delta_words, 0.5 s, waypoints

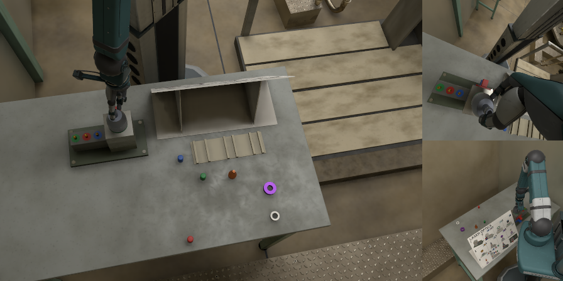R -191 1090 507, -11 82 -56, 18 57 80, 27, tips 15 17 124, 15 73 125, 7 45 63. Base. Camera 1296, 7 93 36, 100 -8 0

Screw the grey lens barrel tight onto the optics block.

R down 1 close 17t502517497i502484497m500500500 B500500500
